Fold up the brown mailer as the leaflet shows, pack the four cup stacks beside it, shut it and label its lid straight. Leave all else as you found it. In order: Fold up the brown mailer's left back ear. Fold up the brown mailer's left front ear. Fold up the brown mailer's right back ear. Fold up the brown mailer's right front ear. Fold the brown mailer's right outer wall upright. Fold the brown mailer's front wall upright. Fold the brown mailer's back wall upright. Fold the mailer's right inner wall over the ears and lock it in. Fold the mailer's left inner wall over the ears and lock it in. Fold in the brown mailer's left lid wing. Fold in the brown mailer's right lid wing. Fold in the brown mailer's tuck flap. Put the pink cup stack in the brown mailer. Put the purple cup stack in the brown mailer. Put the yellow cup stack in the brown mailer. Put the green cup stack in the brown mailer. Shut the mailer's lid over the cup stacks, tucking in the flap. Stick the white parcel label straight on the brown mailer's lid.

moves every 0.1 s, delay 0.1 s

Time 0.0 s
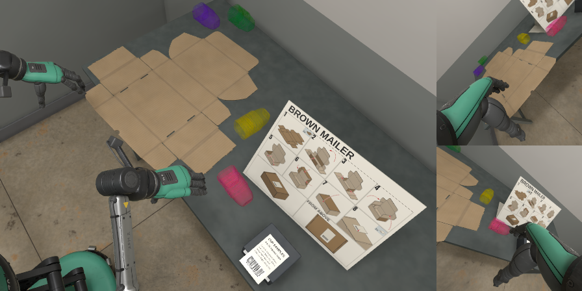C561 R476687322500600500590500544096t515488623i521606624m504606625r487607622l472604602e457671232 L389690395500600501410500456096t515512623i521394624m504394625r487393622l472396602e305697375

hold
R499496500 L499497500
R499489499e497502504 L499490499e502496500
R498481499500500499500e494499506 L499482499500500499500e503489500
R498475499e491492506 L498475499e501480499
R498473499e490488506 L498474499e500476500
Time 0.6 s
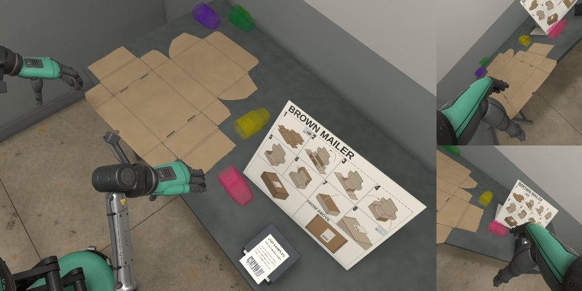C561 R476681322501600500590499544096t515488623i521606624m504606625r487607622l472604602e456670234 L389684395500600501410501456096t515512623i521394624m504394625r487393622l472396602e306695375

R499472500e490485506 L500472499501500500500e500473500
R500477500500500500500e491486504 L501476500e499476500
R501482500e492487502 L501481500e498479499
R501484500e493487501 L500483500e498481498
R500482500e492486502 L500482500e498481498
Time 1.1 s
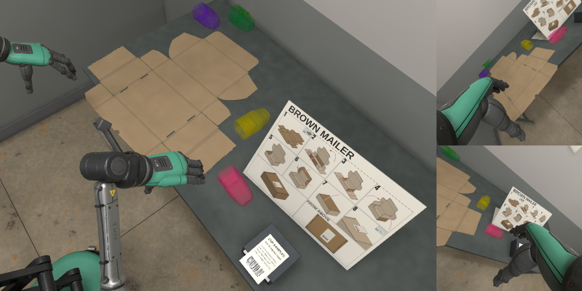C561 R476669322501600500590499544096t515488623i521606624m504606625r487607622l472604602e451663236 L389672394500600501410501456096t515512623i521394624m504394625r487393622l472396602e306682375

R499480500e491485503 L500480500e499478499
R500480500e491484503 L500480500e498477499
R501483500e492486503 L500482500e499479499
R501483500e492488504 L501483500e500480499
R501485500e491490505 L501484500500500501500e501482499
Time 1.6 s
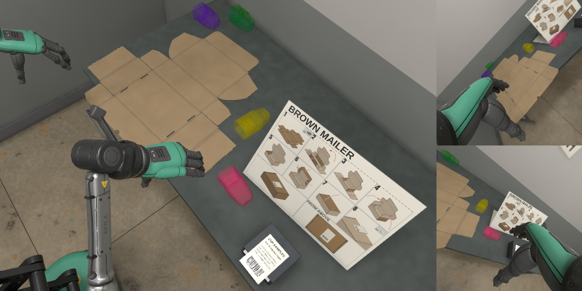C561 R476659322501600500590499544096t515488623i521606624m504606625r487607622l472604602e447655238 L389662394500600501410501456096t515512623i521394624m504394625r487393622l472396602e305671374

R501490501500500501500e491493504 L501489500e502487498
R500497501e494500505 L501496500e503496498
Re497504503 L501501500499500500500e503502500
hold
hold
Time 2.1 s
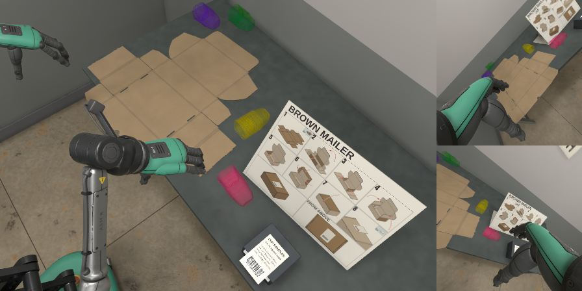C561 R476656322500600500590500544096t515488623i521606624m504606625r487607622l472604602e443653240 L389658394499600500410500456096t515512623i521394624m504394625r487393622l472396602e306666374

R500498500
hold
B502505502
B506514505
B510525509
